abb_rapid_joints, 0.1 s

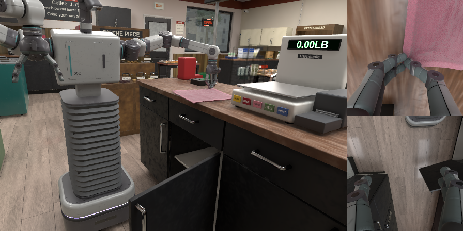R joints 143 57 -122 106 -68 90 132, 489 -251 1059, 0 0 -100, 0 100 0, 126, tips 0 -75 146, 12 74 147, -12 74 147. L joints 71 121 -79 82 -72 77 -130, 251 773 929, 0 0 -100, 0 -100 0, 0, tips 0 7 147, 12 -5 148, -12 -6 147. Torso joints 199. Camera 1464 -238 1185, -82 49 -30, 50 86 3
T_ROB_R: MoveAbsJ [143.5,57.0,-122.0,105.7,-67.6,89.6,132.2], vmax, fine, tool0;
T_ROB_R: g_MoveTo 126.1;
T_ROB_R: Set_thumb [0.0,-74.9,145.6];
T_ROB_R: Set_index [11.5,73.6,146.7];
T_ROB_R: Set_middle [-11.5,73.6,146.7];
T_ROB_L: MoveAbsJ [70.6,121.3,-79.1,81.8,-72.4,77.5,-129.8], vmax, fine, tool0;
T_ROB_L: g_MoveTo 0.0;
T_ROB_L: Set_thumb [0.0,6.8,146.6];
T_ROB_L: Set_index [11.5,-4.8,147.6];
T_ROB_L: Set_middle [-11.5,-6.2,147.2];
Set_torso [198.7];

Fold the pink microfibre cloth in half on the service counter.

T_ROB_R: MoveAbsJ [143.7,57.0,-121.9,105.7,-67.5,89.8,132.2], vmax, fine, tool0;
T_ROB_L: MoveAbsJ [71.7,120.8,-79.5,78.2,-72.4,78.8,-132.9], vmax, fine, tool0;
T_ROB_L: Set_thumb [0.0,-5.5,140.8];
T_ROB_L: Set_index [11.5,4.3,143.7];
T_ROB_L: Set_middle [-11.5,2.3,143.5];
Set_torso [197.0];
